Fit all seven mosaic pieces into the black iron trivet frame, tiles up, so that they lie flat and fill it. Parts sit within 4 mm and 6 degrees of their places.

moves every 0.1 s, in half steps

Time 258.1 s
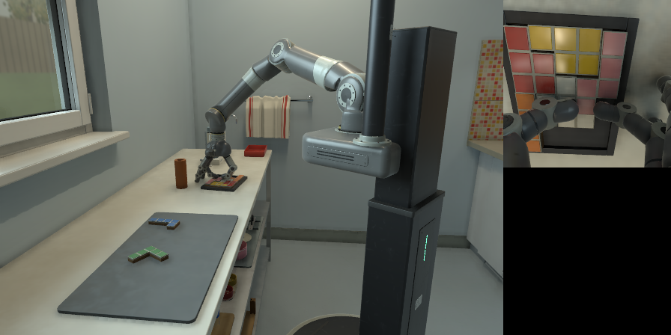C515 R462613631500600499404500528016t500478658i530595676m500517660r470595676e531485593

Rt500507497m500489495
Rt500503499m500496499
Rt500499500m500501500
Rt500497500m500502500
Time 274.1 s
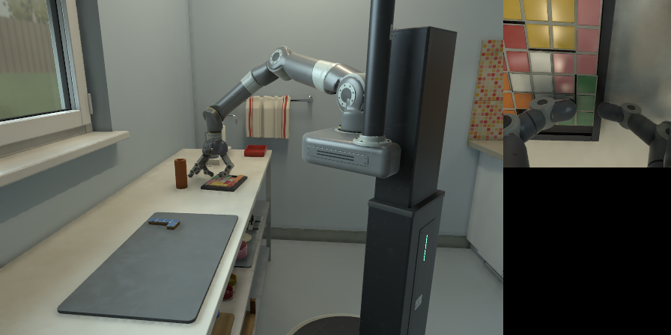C515 R458613639498600501404498528024t500475658i530617664m500523661r470612668e530492594

Rr500508494
Ri500505496r500506495
Rr500506495
R500496500t500497500m500502500r500509492
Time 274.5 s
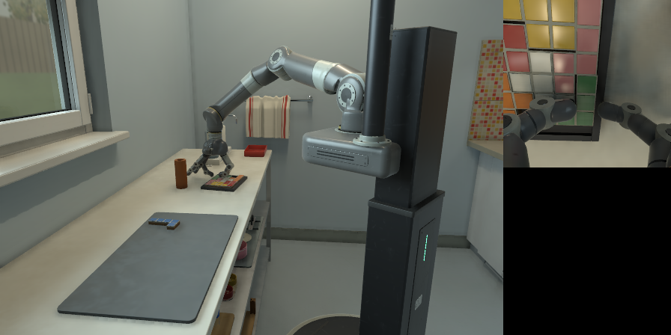C515 R458613639498600501404498528024t500475658i530625657m500523661r470618663e530492594

R500478500e509490502
R499454498
R503426495503502503500t500499500
R502406487506504507500m500501499
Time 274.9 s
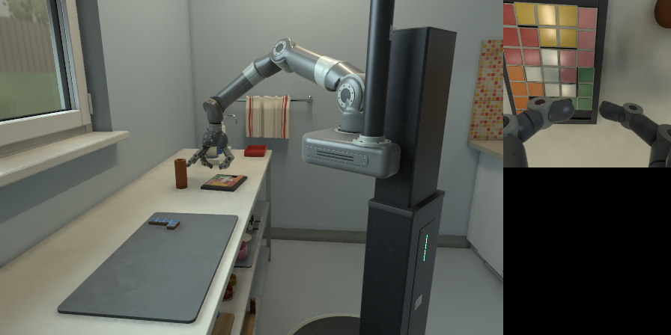C515 R458600639496600503404496529028t500473658i530624657m500524661r470624657e533484594

R505402474512508511500
R507412459515514517500
R508428441514520521500
R509444429510524522500
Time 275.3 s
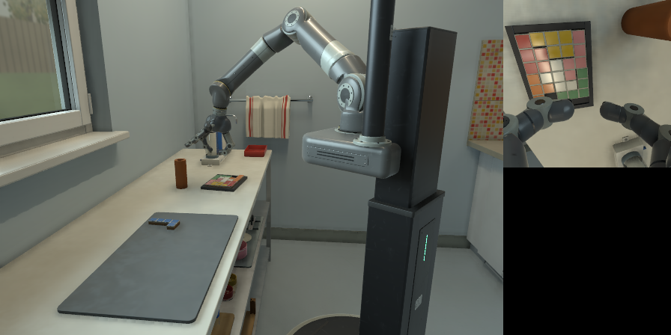C515 R459582628483597515411479539029t500473658i530624657m500525660r470625657e542460585

R506458419506526521500e524418439
R504466412504526520500e514428434
R502472406499528517500
R499478401492530515500
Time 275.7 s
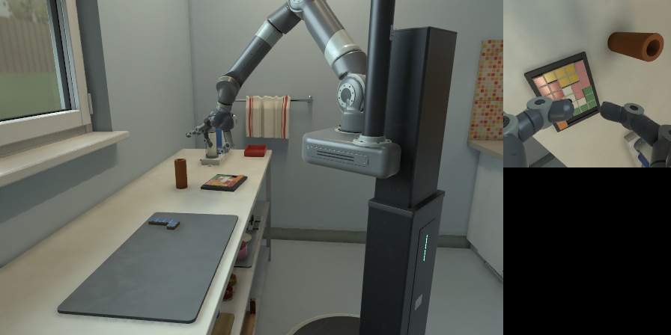C515 R460575608473594521425465557029t500473658i530624657m500525660r470625657e546443569

R494482400487530514500
R491486401486530510500
R486490400483530507500
R484494399481530507500
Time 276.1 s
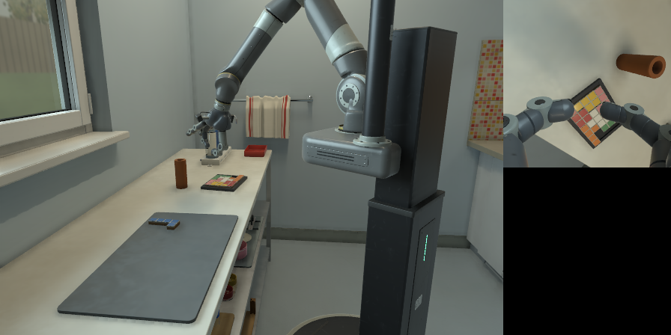C515 R458572585470594518444468576029t500473658i530624657m500525660r470625657e544435555

R480498400481530507500
R476498401483528507500
R472500402483528507500
R468504403481530507500
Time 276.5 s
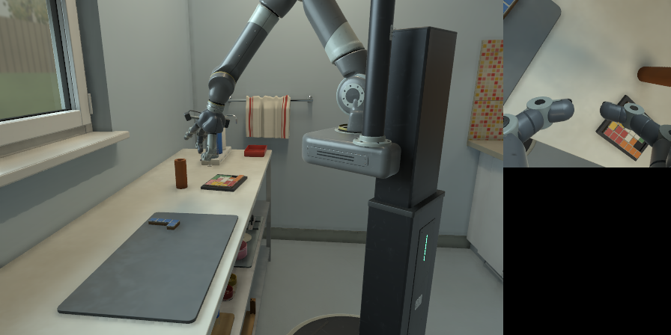C515 R452572563468594512466476591029t500473658i530624657m500525660r470625657e540433545

R466508404481530505500e472502468
R463510407483528505500e468506469
R457514408484528502500
R455518409483530499500
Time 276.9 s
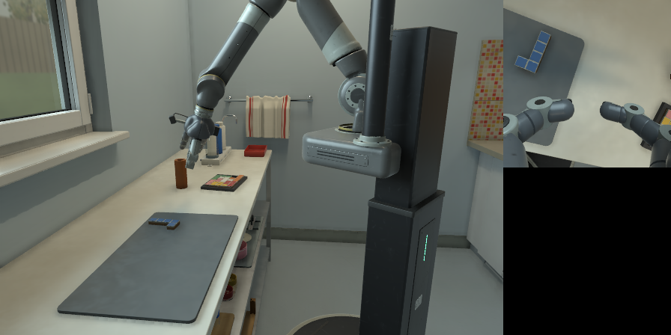C515 R443574542468595507489489599029t500473658i530624657m500525660r470625657e532434536

R452522412484530494500
R451530416487530491500
R451544422492530488500
R454560432496528487500
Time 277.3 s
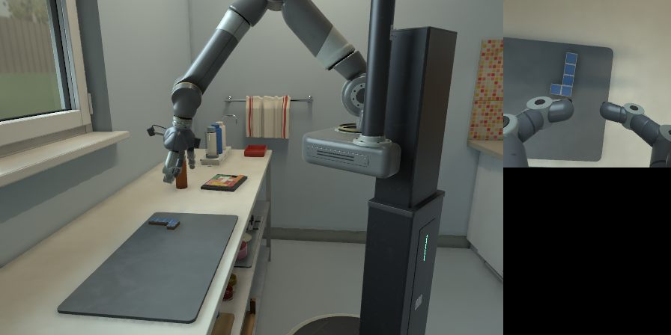C515 R433583523478597506512497599029t500473658i530624657m500525660r470625657e518442527

R465576450501520487500
R477586469501514489500e430570474
R487580485500508494500e449560488
R496564495e466542491
